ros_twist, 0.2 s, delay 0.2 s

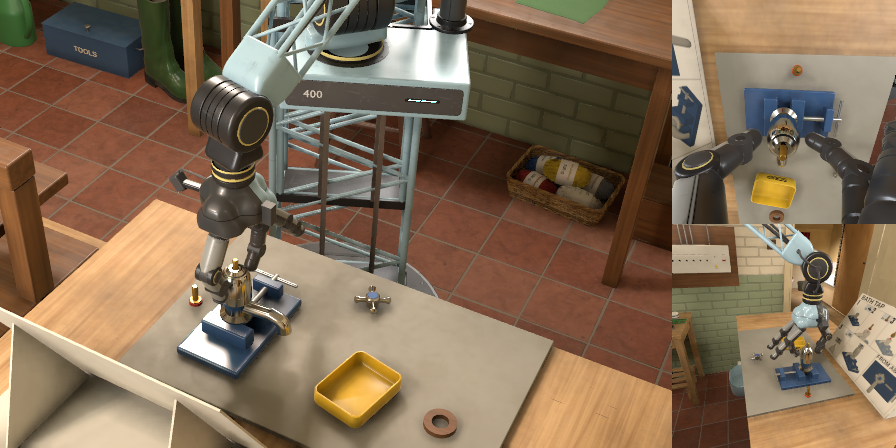R 694 -130 131, 1 0 -100, -90 44 -1, 57, tips 0 -42 175, 30 125 157, 0 39 178, -30 124 157. Base. Camera 1825 45 1144, -78 -2 -63, -6 100 4

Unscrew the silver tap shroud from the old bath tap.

twist: {linear: {x: 0.000, y: 0.000, z: 0.000}, angular: {x: 0.00, y: 0.00, z: 0.00}}
gripper: {position: 0.041}
thumb: {thumb_x: 0.000, thumb_y: 0.007, thumb_z: 0.000}
index: {index_x: 0.000, index_y: 0.000, index_z: 0.000}
middle: {middle_x: 0.000, middle_y: -0.006, middle_z: 0.000}
ring: {ring_x: 0.000, ring_y: 0.000, ring_z: 0.000}
cmd_vel: {linear: {x: 0.000, y: 0.000}, angular: {z: 0.00}}
